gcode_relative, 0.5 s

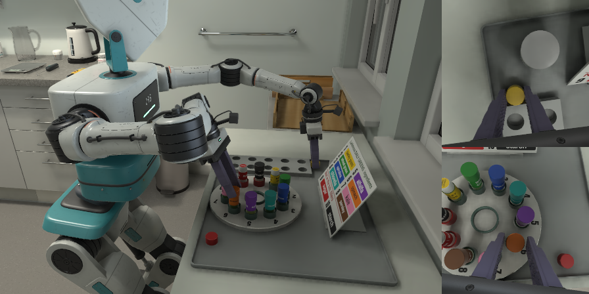R 399 -71 94, 40 -7 -91, -17 -98 0, 40. L 661 245 25, 14 0 -99, 0 -100 0, 32. Base. Camera 490 -912 642, -13 89 -44, 99 14 -1

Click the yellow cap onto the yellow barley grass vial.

T1 G91 G1 X-19.3 Y-51.1 Z26.6 A1.8 B10.0 C0.3 S46.0
T2 G91 G1 X-37.4 Y-45.8 Z55.7 A-0.1 B0.1 C-2.2 S0.0
